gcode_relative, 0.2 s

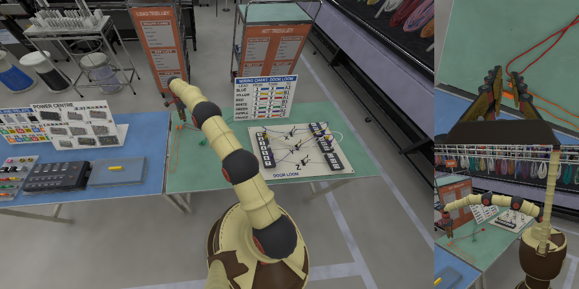R 830 243 64, 0 0 -100, -94 -33 0, 16. Base. Head -13 57. Camera 50 180 895, 52 -12 -84, -22 -98 0

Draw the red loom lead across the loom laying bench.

G91 G1 X-0.3 Y-1.0 Z-24.5 A-0.3 B0.5 C-2.6 S15.8
